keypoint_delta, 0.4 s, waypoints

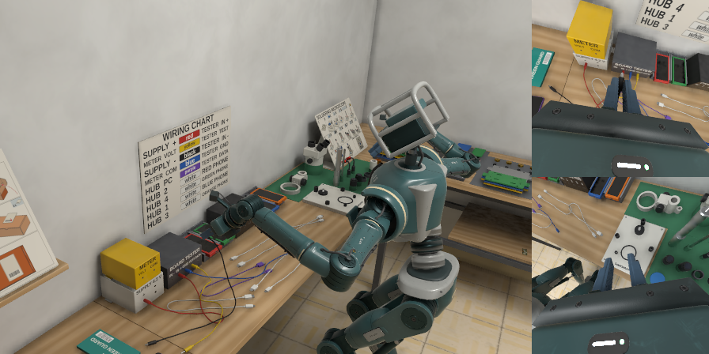R 491 828 2045, -67 74 -5, -7 1 100, 26. L -143 830 1344, -62 68 39, 54 1 84, 9. Base. Camera 1087, 2 43 90, 100 -4 0

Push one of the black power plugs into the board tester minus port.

R500500500 L443633536506512487516512503 B500500500
